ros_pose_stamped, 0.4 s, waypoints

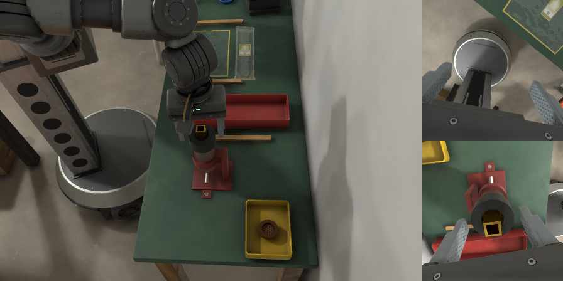R 323 -612 987, 0 1 -100, -96 27 0, 72. L 315 -29 1032, 0 0 -100, 0 -100 0, 110. Base. Camera 239 -1069 1618, 13 56 -82, 94 -32 -7
right_pose: {position: {x: 0.3229, y: -0.6123, z: 0.9873}, orientation: {x: -0.604, y: 0.797, z: 0.003, w: 0.001}}
right_gripper: {position: 0.0720}
left_pose: {position: {x: 0.3151, y: -0.0286, z: 1.0315}, orientation: {x: -1.000, y: -0.001, z: 0.001, w: 0.000}}
left_gripper: {position: 0.1100}
base: {forward: 0.0000, left: 0.0000, turn_left: 0.000}

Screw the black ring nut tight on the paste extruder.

right_pose: {position: {x: 0.3229, y: -0.6121, z: 0.9707}, orientation: {x: -0.666, y: 0.746, z: 0.003, w: 0.001}}
left_pose: {position: {x: 0.3151, y: -0.0287, z: 1.0315}, orientation: {x: -1.000, y: -0.001, z: 0.001, w: 0.000}}
